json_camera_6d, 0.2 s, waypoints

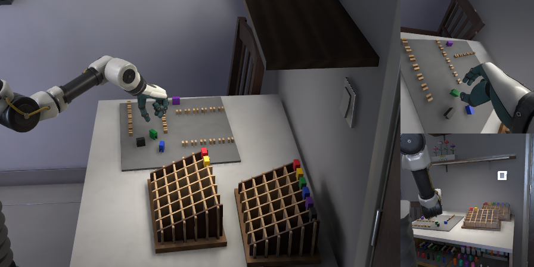R -148 -57 1944, 4 83 55, 75 -39 53, 25, tips 15 27 124, 24 67 125, 6 67 125, -10 41 66, -21 39 60. Base. Camera 1067, -1 -85 -53
{"arm": {"position": [-0.148, -0.057, 1.944], "rotation": [-0.656, -0.396, 0.642, 0.754, -0.388, 0.530], "gripper": 0.025, "thumb": [0.015, 0.027, 0.124], "index": [0.024, 0.067, 0.125], "middle": [0.006, 0.067, 0.125], "ring": [-0.010, 0.041, 0.066], "little": [-0.021, 0.039, 0.060]}, "base": [0.000, 0.000, 0.000]}

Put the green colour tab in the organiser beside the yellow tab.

{"arm": {"position": [-0.147, -0.050, 1.949], "rotation": [-0.656, -0.396, 0.643, 0.754, -0.389, 0.530], "gripper": 0.025, "thumb": [0.015, 0.027, 0.124], "index": [0.024, 0.068, 0.125], "middle": [0.006, 0.067, 0.125], "ring": [-0.010, 0.040, 0.066], "little": [-0.021, 0.039, 0.060]}, "base": [0.000, 0.000, 0.000]}
